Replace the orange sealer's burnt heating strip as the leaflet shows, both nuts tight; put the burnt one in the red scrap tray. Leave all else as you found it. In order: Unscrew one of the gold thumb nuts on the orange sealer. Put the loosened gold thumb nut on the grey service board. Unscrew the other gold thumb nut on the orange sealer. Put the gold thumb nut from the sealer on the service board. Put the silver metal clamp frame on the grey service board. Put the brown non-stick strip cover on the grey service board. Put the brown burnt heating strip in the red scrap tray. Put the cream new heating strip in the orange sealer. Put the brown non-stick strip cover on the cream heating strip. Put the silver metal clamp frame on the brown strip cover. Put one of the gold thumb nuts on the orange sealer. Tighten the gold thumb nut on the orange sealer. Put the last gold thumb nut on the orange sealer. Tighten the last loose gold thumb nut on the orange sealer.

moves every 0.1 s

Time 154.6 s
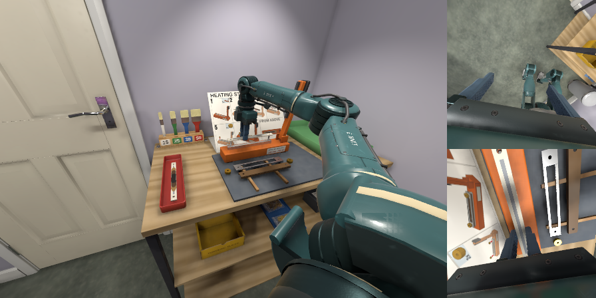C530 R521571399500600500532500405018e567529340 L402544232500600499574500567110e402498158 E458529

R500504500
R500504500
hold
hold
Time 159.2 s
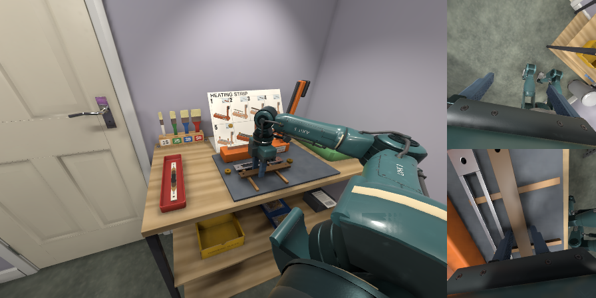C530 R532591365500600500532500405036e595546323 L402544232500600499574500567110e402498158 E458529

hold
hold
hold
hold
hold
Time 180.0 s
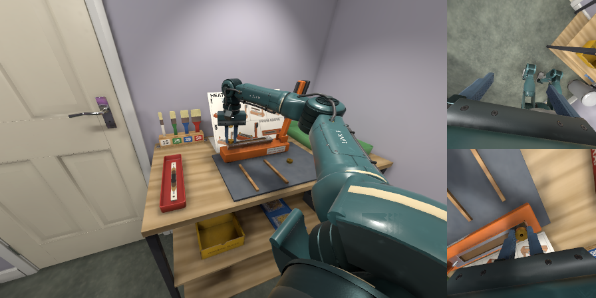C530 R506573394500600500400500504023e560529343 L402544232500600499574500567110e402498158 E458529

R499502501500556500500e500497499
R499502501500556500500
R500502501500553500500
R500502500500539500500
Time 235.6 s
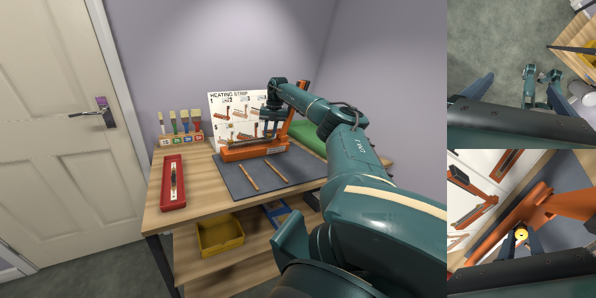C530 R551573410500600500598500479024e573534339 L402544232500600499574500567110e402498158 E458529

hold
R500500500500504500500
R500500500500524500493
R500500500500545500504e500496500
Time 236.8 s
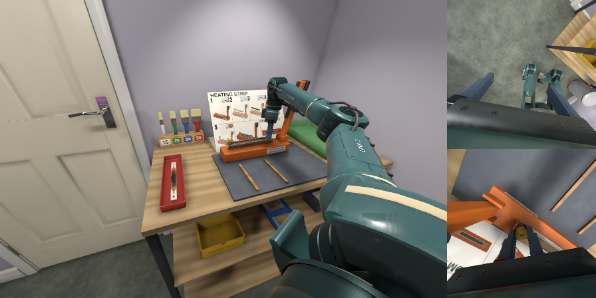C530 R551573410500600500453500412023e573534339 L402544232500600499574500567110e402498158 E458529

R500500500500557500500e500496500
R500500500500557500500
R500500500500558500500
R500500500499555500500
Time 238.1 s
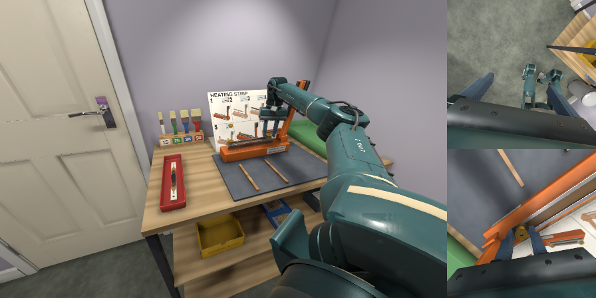C530 R551573410500600500400500495031e573533339 L402543232500600499574500567110e403498158 E458529

R500500500500440500500
R501501500500441500500
R501500500500439500500
R500500500500440500500e500497500
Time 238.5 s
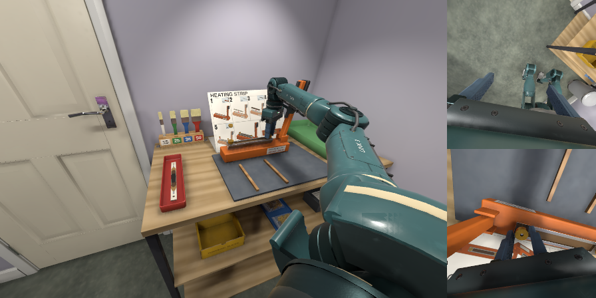C530 R551573410500600500441500419031e573534339 L402543232500600499574500567110e402498158 E458529

R500500500500439500500
R500500500500440500500
R500500500500441500500
R500500500500440500500
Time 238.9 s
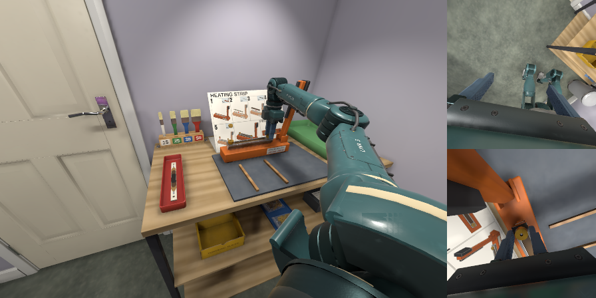C530 R551573410500600500526500404031e573534339 L402544232500600499574500567110e402498158 E458529

R500500500500441500500
R500500500500440500500
R500500500500440500500
R500500500500444500487
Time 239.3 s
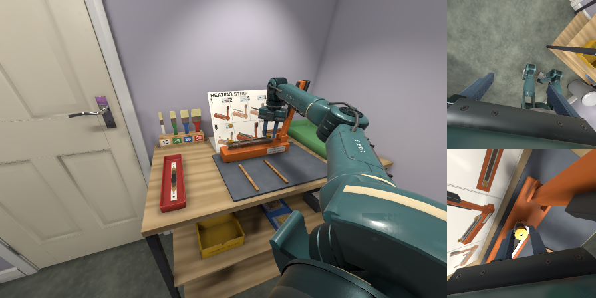C530 R551573410500600500592500460031e573534339 L402544232500600499574500567110e402498158 E458529

R500500500500464500500e500497500
hold
hold
R500500500500504500500
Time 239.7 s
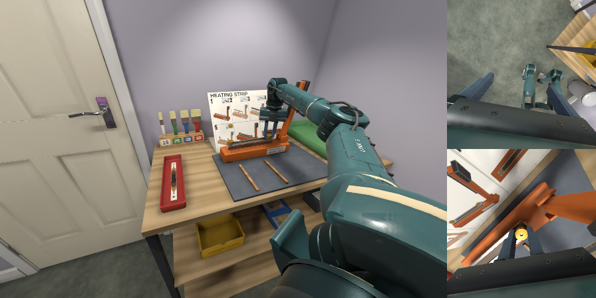C530 R551573410500600500598500479023e573534339 L402544232500600499574500567110e402498158 E458529

R500500500500524500493
R500500500500546500504
R500500500500555500500
R500500500500557500500
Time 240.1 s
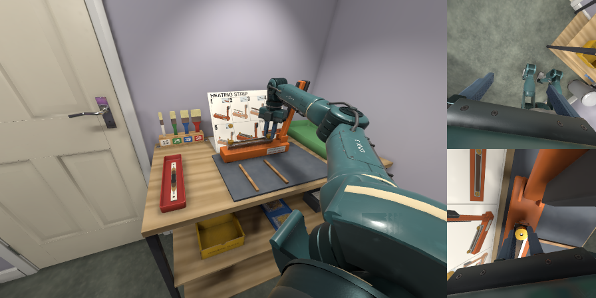C530 R551573410500600500565500424023e573534339 L402544232500600499574500567110e402498158 E458529

R500500500500558500500
R500500500500558500500
R500500500500558500500e499496501
R500500500500558500500
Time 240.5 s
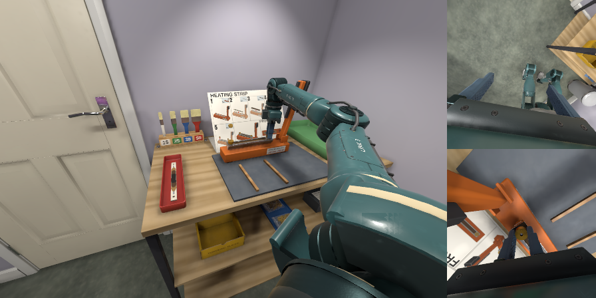C530 R551573410500600500483500402023e573533339 L402544232500600499574500567110e402498158 E458529

R500500500500557500500
R500500500500557500500
R500500500500558500500
R500500500500558500500
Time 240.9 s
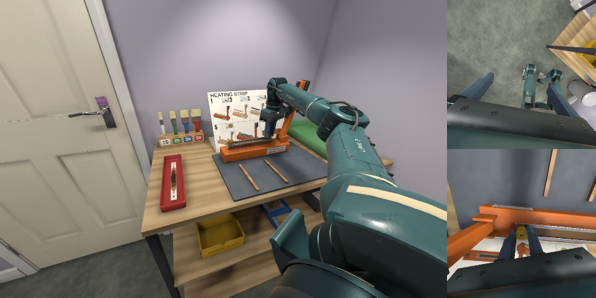C530 R551573410500600500414500448023e573534339 L402544232500600499574500567110e402498158 E458529

R500500500500558500500
R500500500500555500500
R500500500500540500500
R500500500500524500510
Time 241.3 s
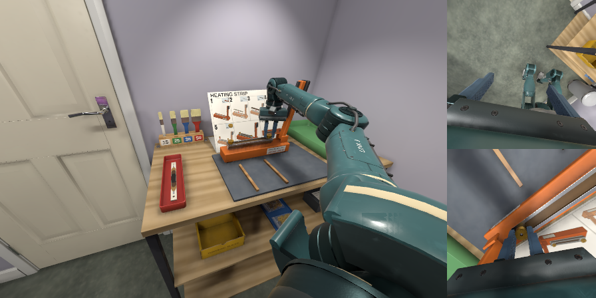C530 R551573410500600500401500515023e573534339 L402544232500600499574500567110e402498158 E458529

R500500500500510500508
hold
hold
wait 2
R500500500500479500500
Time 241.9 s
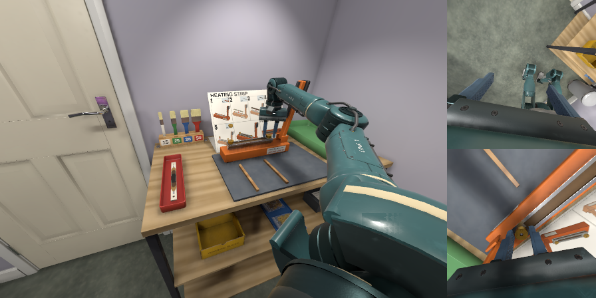C530 R551573410500600500402500520031e573534339 L402544232500600499574500567110e402498158 E458529

R500500500500457500500e500496500
R500500500500448500500
R500499500500447501500
R500500500500447500500
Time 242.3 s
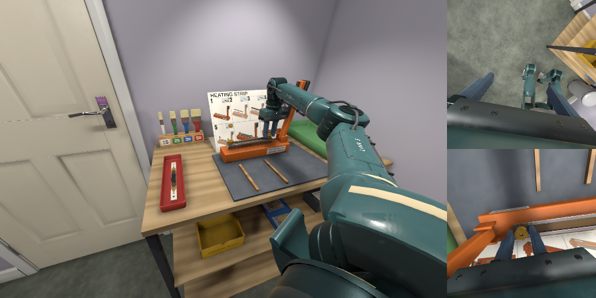C530 R551573410500600500413500451031e573533339 L402544232500600499574500567110e402498158 E458529

R501500500500448500500
R500500500500448500500
R500500500500449500500
R500501500500447500500
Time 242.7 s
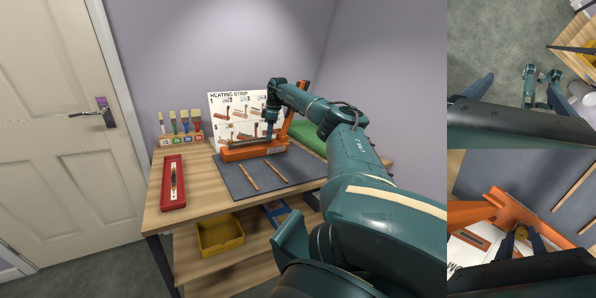C530 R551573410500600500472500404031e573534339 L402544232500600499574500567110e402498158 E458529

R500500500500448500500
R500500500500447500500
R500500500500451500487
R500500500500469500500
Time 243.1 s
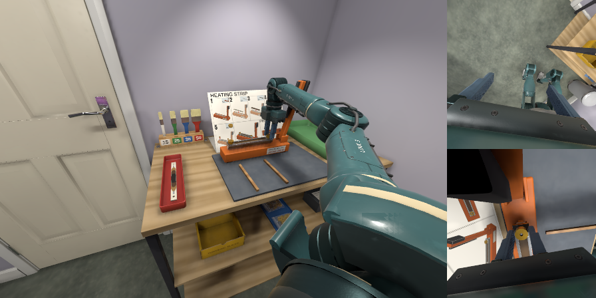C530 R551573410500600500547500412025e573534339 L402544232500600499574500567110e402498158 E458529

hold
R500500500500499500500
R500500500500504500492e500496500
R500500500500525500500
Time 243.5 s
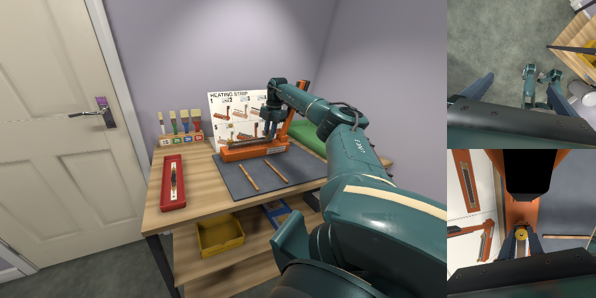C530 R551573410500600500553500415024e573534339 L402544232500600499574500567110e402498158 E458529

R500500500500547500500
R500500500500557500500
R500500500500559500500
R500500500500560500500
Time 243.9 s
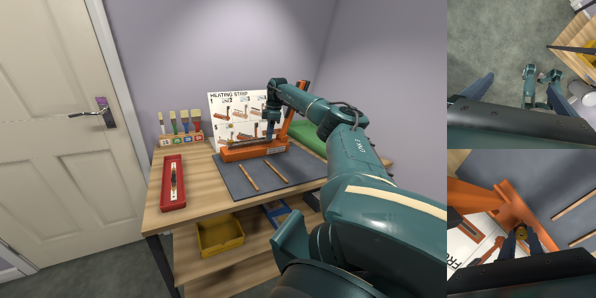C530 R551573410500600500478500403024e573534339 L402544232500600499574500567110e402498158 E458529

R500500500500560500500
R500500500500560500500
R500500500500560500500e499497501
R500500500500560500500
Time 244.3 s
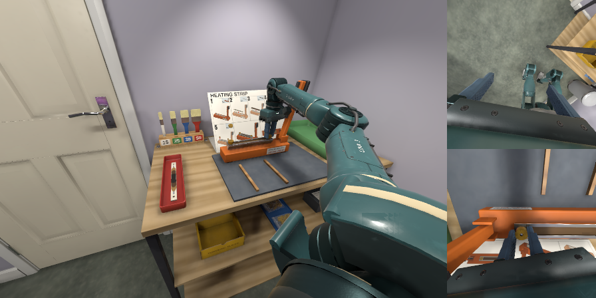C530 R551573410500600500410500457024e573534339 L402544232500600499574500567110e402498158 E458529

R500500500500556500500
R500500500500541500500
R500500500500524500510
R500500500500511500508
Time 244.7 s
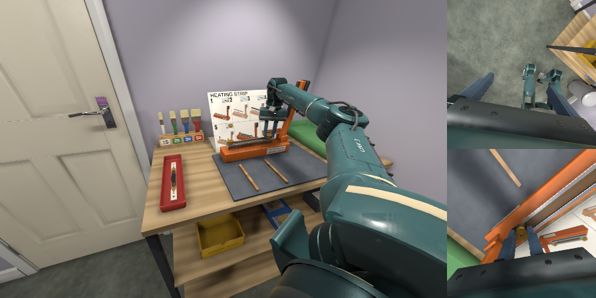C530 R551573410500600500401500517025e573534339 L402544232500600499574500567110e402498158 E458529

hold
hold
hold
hold
R500500500500478500500
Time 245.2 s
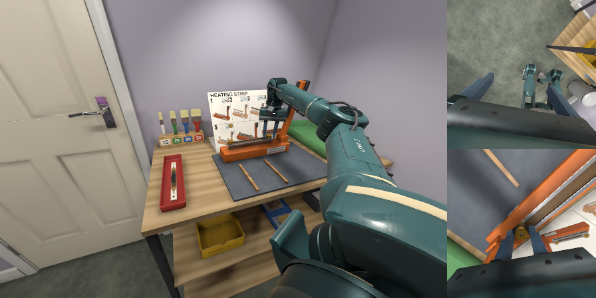C530 R551573410500600500401500517032e573534339 L402544232500600499574500567110e402498158 E458529

R500500500500456500500
R500500500500448500500
R500500500500448500500
R500500500500448500500e500497500
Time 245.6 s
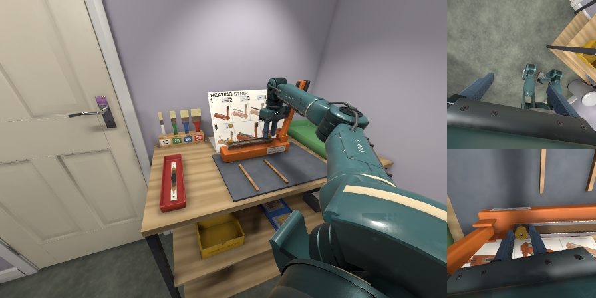C530 R551573410500600500418500443032e572534339 L402544232500600499574500567110e402498158 E458529

R501500500500448500500
R500499500500447501500
R500500500500451500468
R500500500500470500500
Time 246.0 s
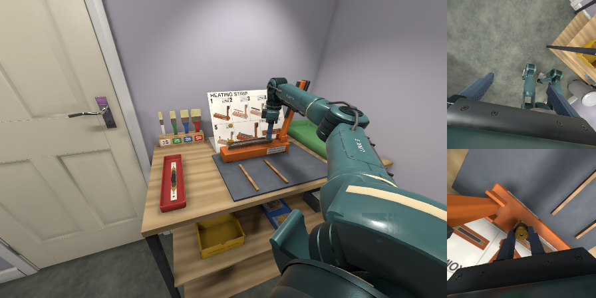C530 R551573410500600500476500403025e573534339 L402544232500600499574500567110e402498158 E458529

R500500500500489500500
hold
R500500500500503500500
R500501500500519500500
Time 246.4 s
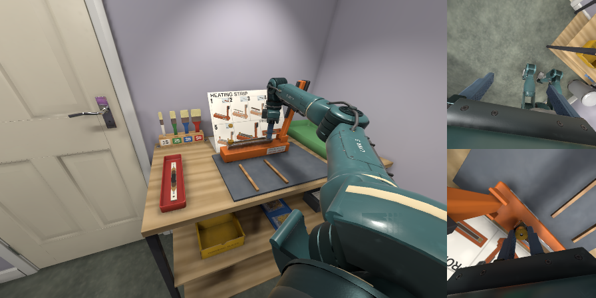C530 R551573410500600500476500403024e573534339 L402544232500600499574500567110e402498158 E458529

R500501500500536500500
R500501500500544500500
R500501500500545500500
R500501500500545500500
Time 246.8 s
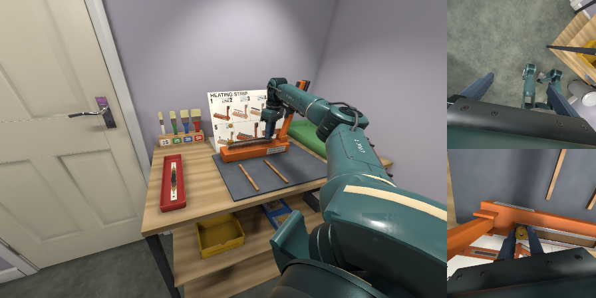C530 R551573410500600500422500437024e573534339 L402544232500600499574500567110e402498158 E458529

R500501500500544500500e500496500
R500501500500535500500
R500501500500527500500
R500501500500515500500
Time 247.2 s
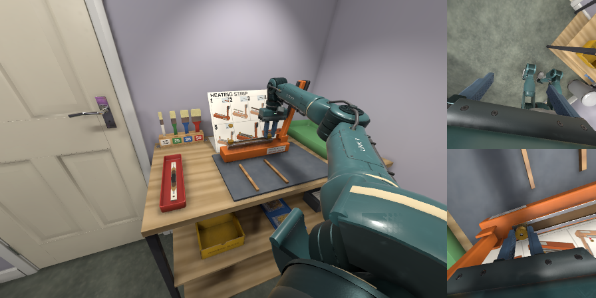C530 R551573410500600500402500480024e573533339 L402544232500600499574500567110e402498158 E458529

hold
hold
R500501501500509500500
R500501501500517500500
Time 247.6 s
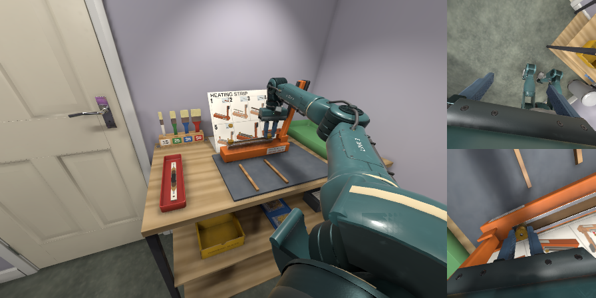C530 R551573410500600500400500490024e573533339 L402544232500600499574500567110e403498158 E458529

R500501500500513500500
hold
hold
R500500500500501500512
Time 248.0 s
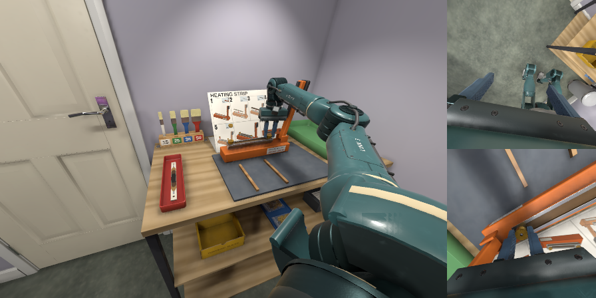C530 R551573410500600500400500498024e573533339 L402544232500600499574500567110e403498158 E458529

hold
hold
R500500501
R500499501
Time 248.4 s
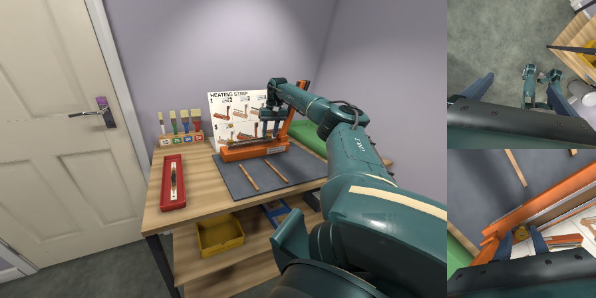C530 R551573410500600500400500498036e573533339 L402543232500600499574500567110e402498158 E458529

R500490500
R500480499500499500515
R498471496
R495468491500500500523
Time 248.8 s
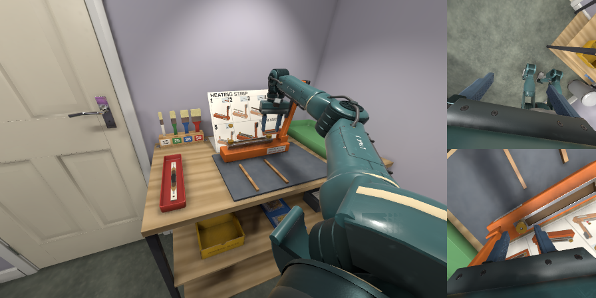C530 R551564409500600500400500498055e571531339 L402544232500600499574500567110e403498158 E458529

R487475477
R480485463500500500519
R477492455
R476494453499500500518
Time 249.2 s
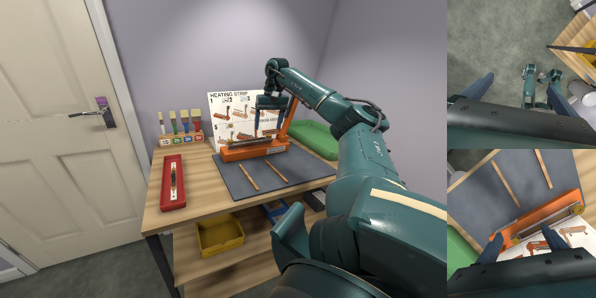C530 R542557393500600501400500498083e579532335 L402543232500600499574500567110e402498158 E458529

R475495453e517504489
R475494453499500501517e514500490
R476495454e511500492
R478496458499500501509e507497494
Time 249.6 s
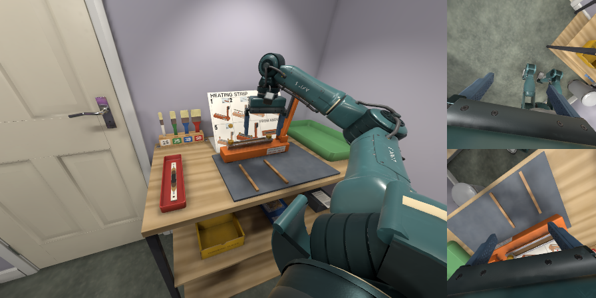C530 R532555373500600501400500498109e586534331 L402544232500600499574500567110e402498158 E458529

R482497467
R488498478
R494499489
hold
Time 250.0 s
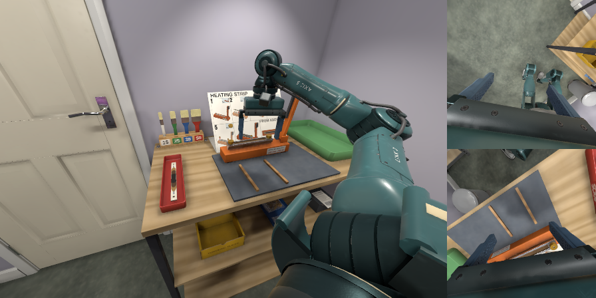C530 R528554365500600501400500498110e587533330 L402544232500600499574500567110e402498158 E458529

hold
hold
hold
hold
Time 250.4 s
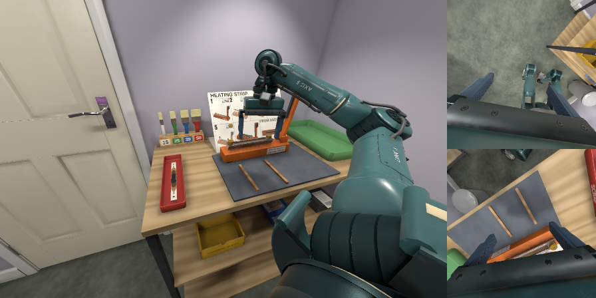C530 R528554365500600500400500498110e587533330 L402544232500600499574500567110e402498158 E458529

hold
hold
hold
hold
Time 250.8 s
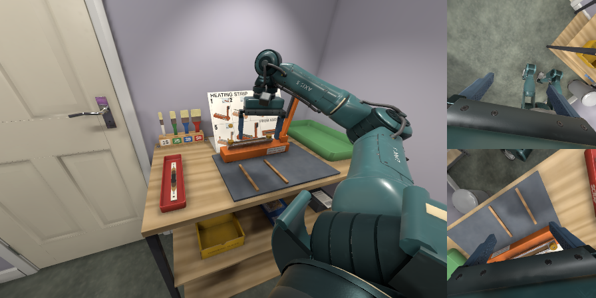C530 R528554365500600500400500498110e587533330 L402544232500600499574500567110e402498158 E458529

done
